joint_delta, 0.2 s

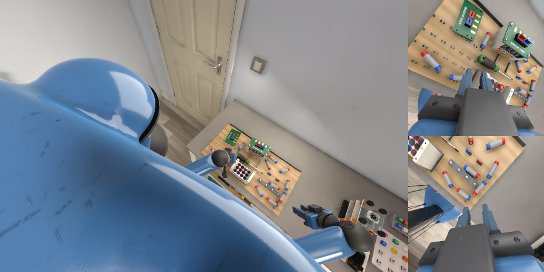R joints 27 -9 124 20 -110 -71, 375 -289 155, 20 26 -95, 78 -62 0, 30. L joints -25 -22 123 -11 -70 51, 397 109 117, 54 -6 -84, 33 -90 28, 22. Torso joints 766. Base. Camera 79 43 874, 36 32 -88, 66 -75 0

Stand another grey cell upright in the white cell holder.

R499500500500500500500 L610535493589391508500 B500500500
